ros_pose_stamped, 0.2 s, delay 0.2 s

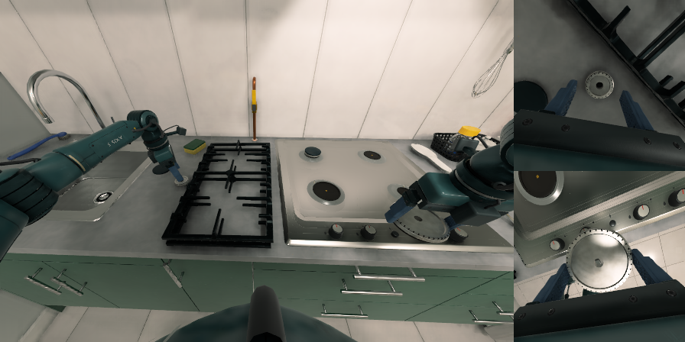R 342 -322 156, 20 -3 -98, -13 -99 0, 97. L 607 318 53, 10 -17 -98, -86 -52 0, 70. Base. Head 2 38. Camera 116 3 451, 79 3 -62, 4 -100 0
right_pose: {position: {x: 0.3424, y: -0.3224, z: 0.1557}, orientation: {x: 0.992, y: -0.065, z: 0.104, w: 0.006}}
right_gripper: {position: 0.0966}
left_pose: {position: {x: 0.6069, y: 0.3179, z: 0.0528}, orientation: {x: 0.867, y: -0.489, z: 0.083, w: 0.049}}
left_gripper: {position: 0.0700}
base: {forward: 0.0000, left: 0.0000, turn_left: 0.000}
head: {pan: 0.037, tilt: 0.664}

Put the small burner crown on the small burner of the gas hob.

right_pose: {position: {x: 0.3423, y: -0.3225, z: 0.1560}, orientation: {x: 0.992, y: -0.065, z: 0.104, w: 0.006}}
right_gripper: {position: 0.0869}
left_pose: {position: {x: 0.6058, y: 0.3181, z: 0.0392}, orientation: {x: 0.863, y: -0.496, z: 0.087, w: 0.047}}
base: {forward: 0.0000, left: 0.0002, turn_left: 0.000}
head: {pan: 0.034, tilt: 0.664}
